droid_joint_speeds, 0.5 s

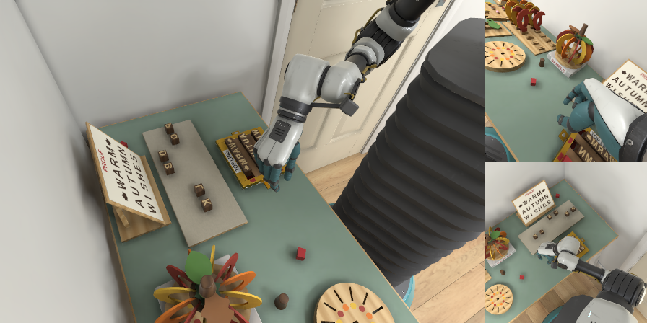R joints -17 19 122 25 -64 11, 357 -244 90, -1 23 -97, 100 5 0, 13, tips 15 27 124, 15 67 125, 7 43 73, -10 40 66, -21 39 59. Torso joints 438. Base. Camera 707 -90 597, -50 -38 -78, -68 73 8

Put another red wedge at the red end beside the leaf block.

[0.38, -0.27, -0.24, 0.04, -0.29, -0.60, 0.85, 0.000, 0.000, 0.000, 0.000, 0.000, 0.000, 0.000, 0.000, 0.000, 0.000, 0.000, 0.000, 0.000, 0.000, 0.000, 0.000, 0.000, 0.000, 0.000]
